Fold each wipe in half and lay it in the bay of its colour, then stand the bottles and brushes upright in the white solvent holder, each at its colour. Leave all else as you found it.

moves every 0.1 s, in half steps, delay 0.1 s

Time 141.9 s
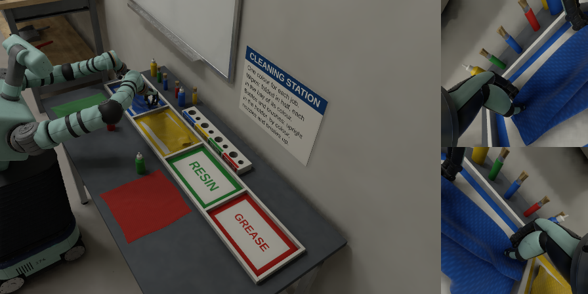C543 R431763597495600501577503564008t512528605i518547606m503549606e410707507 L403764631498600498422497438010t512475604i518452606m503452606e321750637

R498502498504500497500t503529487i499481491m500491495 L498502500502500498500t500495500
Rt504529486i499480491m501490496 L498502500502500498500t500494500
R500500498502502498500t504526487i499482491m501492496 Lt502486496i499509497m500506498
Rt504523489i500484493 Lt503474488i498518492m501511495
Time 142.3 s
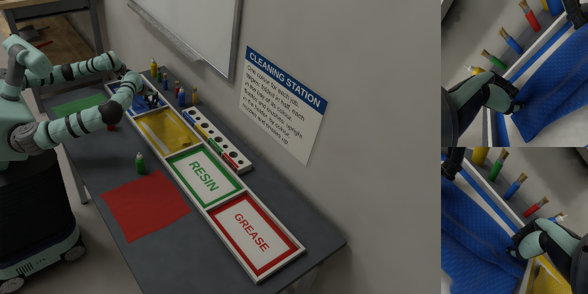C543 R431764597497600503577501564001t512533604i516545605m504548605e410708507 L403763631499600499422499438006t512471605i518453605m503453606e320751637

Rt503520491i500486494m500494497 Lt503475488i498518492m501511495
Rt502516494i499489496m500495498 Lt502484493i498512495m500507497
Rt501513495i498491496m500496498 Lt501488495i498509496m500504498
Rt501510497i496494498m500496499 Lt501491497i499507498m500504499
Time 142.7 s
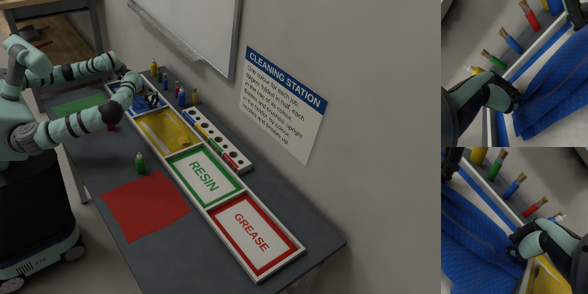C543 R431764597497600503577500564001t512533604i520544605m504548605e410707507 L403764631499600499422499438000t512467604i516457605m503457605e320751637

Rt501507498i498495498m500497499 Lt501494498i501505498m500503499
Rt501505499i498496499m500498500 Lt501496499i500504499m500502499
R500496498t501504499i499497499 L498496498t500497499i500503499m500502499
R500488498t501503499 L498488498t500498500i500502500m500501500
R498480498i500497499 L496480499t500498500
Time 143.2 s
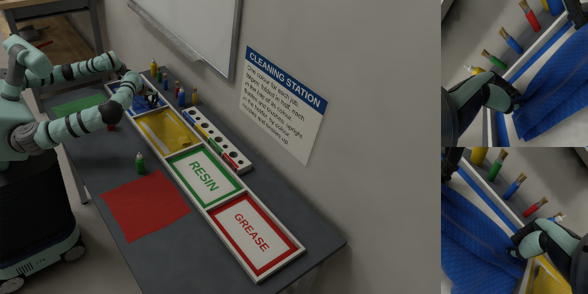C543 R431763597497600503577500564001t511532604i518545606m504548606e410707507 L403763631499600499422499438000t513469604i517457605m503457605e320751637

R495474497t501502499m500499499 L496474499t500498500
R493470495t501502500 L493470497
R493468497i500498500 L493468497m500501500
R493466497 L493466497
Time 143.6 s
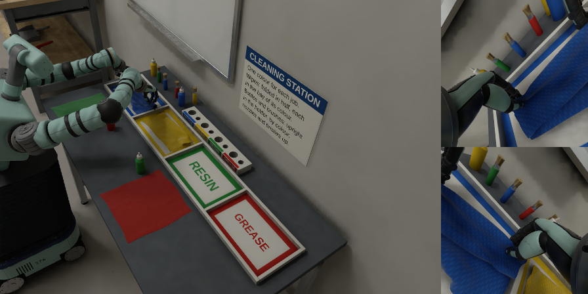C543 R431758597497600503577500563002t512532604i518544606m504547605e409705506 L403758631499600499422499438000t513469605i518457606m503457605e321748637

R491464498i500498499 L491462498
R489460496 L489458496
R487456494498502500500m500499500 L487456494500502500500
R484454493498504500500 L485454495500504500500
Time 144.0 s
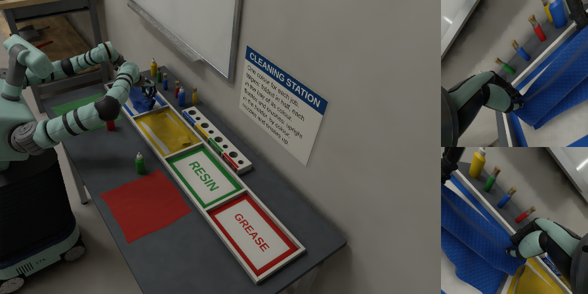C543 R429750596497600503577500563002t512532605i518545606m504547605e408702505 L401750630499600500422499438000t513469605i518457606m503458605e322743638

R480452494500506500500 L483452495500506500500
R478450492500508500500 L478450494500506500500
R476450491500508500500 L476450491500504500500
R471454487 L473452489500504500500
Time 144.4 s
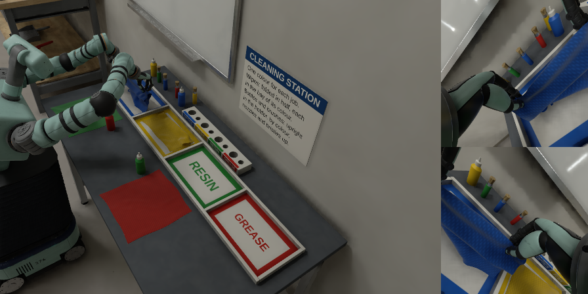C543 R425740595497600502581501559002t512532605i518545606m504547605e405696504 L398740629500600500419500441000t513469605i518457606m503458605e321737639

R467456486500504500500 L471454487
R464460483 L466460484
R461464479 L462464481
R459468478 L461466479
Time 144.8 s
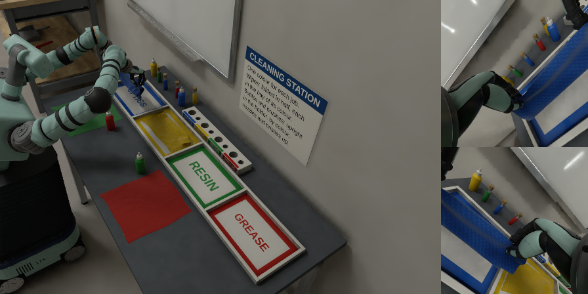C543 R418731592498600503582500557002t512532605i518545606m504547605e403691501 L391731626500600500419500442000t513469605i518457606m503458605e318730641

R458472474 L461470477e476466515
R456476474498500500500e489482486 L458476474e474466515
R456480474e493488487 L458480474e474472513
R456484472e502500487 L458484476
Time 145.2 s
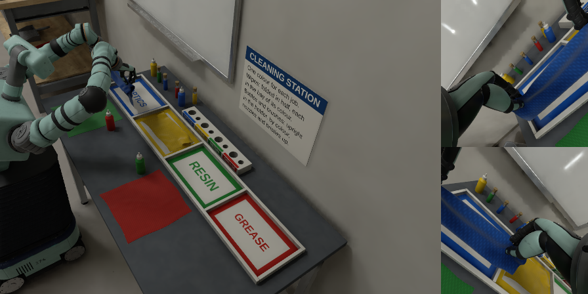C543 R409726586498600503582500557002t512532605i518545606m504547605e400686497 L382726621500600500419500442000t513469605i518457606m503458605e312721645

R460492473e506506487 L460492475
R467498478 L467496478
R470500482 L472498481
R472500483e505508497 L475498485
